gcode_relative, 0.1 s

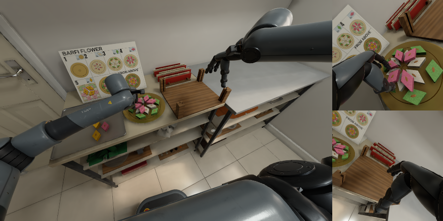R 498 -346 229, 0 0 -100, 100 0 0, 96, tips 17 -13 122, 29 106 123, 6 107 125, -18 107 121. L 613 39 56, 0 1 -100, -99 15 0, 27, tips 16 -15 124, 26 -73 125, 6 -44 67, -13 -41 60. Camera 126 -20 498, 65 -17 -74, -25 -97 0

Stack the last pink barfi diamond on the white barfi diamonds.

T2 G91 G1 X-7.6 Y14.7 Z5.4 A0.0 B0.0 C-2.9 S32.3
T2 M100 (thumb) 0.5 -1.6 0.1
T2 M100 (ring) 0.1 0.0 1.4
